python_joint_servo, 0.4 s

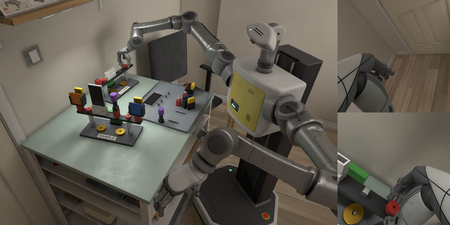R joints 93 109 -110 75 -93 50 -139, 499 -765 136, -2 0 -100, 62 -78 -1, 29, tips 15 27 134, 26 71 135, 7 72 136, -10 44 71. L joints 66 86 -48 126 72 -76 60, 603 338 233, 0 0 -100, -100 0 0, 104, tips 9 10 133, 25 -112 135, 6 -113 135, -11 -113 131. Torso joints 625. Base. Camera 785 713 872, -30 -73 -61, -93 38 0
right.servo_j([1.627, 1.905, -1.920, 1.316, -1.622, 0.865, -2.426])
right.gripper.move(0.029)
right.move_thumb(0.015, 0.027, 0.134)
right.move_index(0.026, 0.071, 0.135)
right.move_middle(0.007, 0.072, 0.136)
right.move_ring(-0.010, 0.044, 0.071)
left.servo_j([1.146, 1.499, -0.843, 2.205, 1.264, -1.329, 1.042])
left.gripper.move(0.104)
left.move_thumb(0.009, 0.010, 0.133)
left.move_index(0.025, -0.112, 0.135)
left.move_middle(0.006, -0.113, 0.135)
left.move_ring(-0.011, -0.113, 0.131)
torso.move(0.625)
base.move(0.000, 0.000, 0.000)

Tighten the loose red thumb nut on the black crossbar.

right.servo_j([1.579, 1.935, -1.941, 1.281, -1.360, 0.719, -2.840])
right.gripper.move(0.004)
right.move_thumb(0.019, 0.067, 0.117)
right.move_index(0.023, 0.052, 0.128)
right.move_middle(0.006, 0.053, 0.127)
right.move_ring(-0.010, 0.044, 0.068)
left.servo_j([1.145, 1.499, -0.843, 2.204, 1.263, -1.328, 1.041])
base.move(0.000, 0.000, -0.001)
